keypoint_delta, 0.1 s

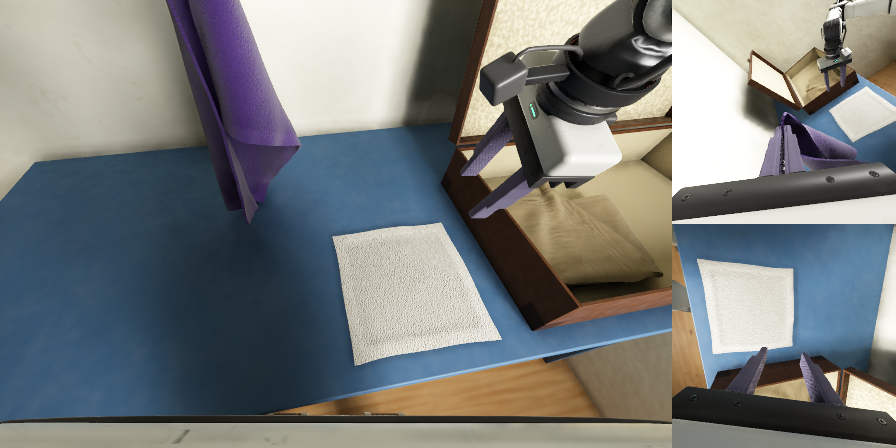R 208 267 277, 0 96 29, 0 -29 96, 60. L -165 -48 397, 81 49 32, 2 52 -85, 3. Base. Head 0 52. Camera 478, 0 78 62, 100 0 0

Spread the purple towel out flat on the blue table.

R500500500 L500500500500497504500502496 B500500500
